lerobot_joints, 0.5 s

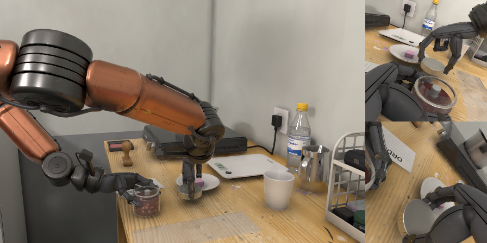R joints 72 70 56 59 -35 48 -73, 490 -522 37, 1 0 -100, 84 54 1, 52, tips 13 8 104, 20 72 105, 4 72 105, -8 36 47. L joints -29 110 31 55 -19 -31 36, 404 -452 33, -16 -91 -38, -99 17 -1, 54, tips 14 -6 104, 19 -71 106, 5 -73 105, -10 -72 102. Torso joints 105. Camera -155 -835 362, 87 45 -21, 46 -89 1
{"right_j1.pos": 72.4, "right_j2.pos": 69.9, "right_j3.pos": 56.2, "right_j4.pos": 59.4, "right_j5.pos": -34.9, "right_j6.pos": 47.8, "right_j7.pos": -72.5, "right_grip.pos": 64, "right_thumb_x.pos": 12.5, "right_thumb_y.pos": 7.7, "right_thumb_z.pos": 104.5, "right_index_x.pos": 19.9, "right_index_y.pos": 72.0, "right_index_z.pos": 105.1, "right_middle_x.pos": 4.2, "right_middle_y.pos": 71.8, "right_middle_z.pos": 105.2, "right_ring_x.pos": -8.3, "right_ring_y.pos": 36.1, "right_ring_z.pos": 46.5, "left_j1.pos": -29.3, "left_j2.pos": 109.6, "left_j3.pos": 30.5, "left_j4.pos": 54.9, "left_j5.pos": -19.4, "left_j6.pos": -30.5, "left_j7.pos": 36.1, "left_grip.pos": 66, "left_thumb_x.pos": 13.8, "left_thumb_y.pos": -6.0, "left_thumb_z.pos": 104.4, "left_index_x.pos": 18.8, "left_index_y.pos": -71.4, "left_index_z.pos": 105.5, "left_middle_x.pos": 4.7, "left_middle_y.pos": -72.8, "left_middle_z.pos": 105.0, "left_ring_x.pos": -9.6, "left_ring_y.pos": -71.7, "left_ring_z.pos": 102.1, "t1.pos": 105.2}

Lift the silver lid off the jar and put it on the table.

{"right_j1.pos": 71.1, "right_j2.pos": 73.3, "right_j3.pos": 55.5, "right_j4.pos": 55.5, "right_j5.pos": -35.1, "right_j6.pos": 47.8, "right_j7.pos": -74.8, "right_grip.pos": 46, "right_thumb_x.pos": 15.9, "right_thumb_y.pos": 43.8, "right_thumb_z.pos": 95.5, "right_index_x.pos": 18.1, "right_index_y.pos": 51.5, "right_index_z.pos": 102.2, "right_middle_x.pos": 4.5, "right_middle_y.pos": 54.5, "right_middle_z.pos": 101.2, "right_ring_x.pos": -8.3, "right_ring_y.pos": 36.1, "right_ring_z.pos": 46.5, "left_j1.pos": -29.3, "left_j2.pos": 110.2, "left_j3.pos": 30.6, "left_j4.pos": 54.2, "left_j5.pos": -19.8, "left_j6.pos": -30.0, "left_j7.pos": 36.4, "left_grip.pos": 48, "left_thumb_x.pos": 11.9, "left_thumb_y.pos": -42.1, "left_thumb_z.pos": 96.3, "left_index_x.pos": 18.0, "left_index_y.pos": -51.6, "left_index_z.pos": 103.2, "left_middle_x.pos": 4.6, "left_middle_y.pos": -61.0, "left_middle_z.pos": 103.3, "left_ring_x.pos": -9.7, "left_ring_y.pos": -65.3, "left_ring_z.pos": 102.1, "t1.pos": 105.1}
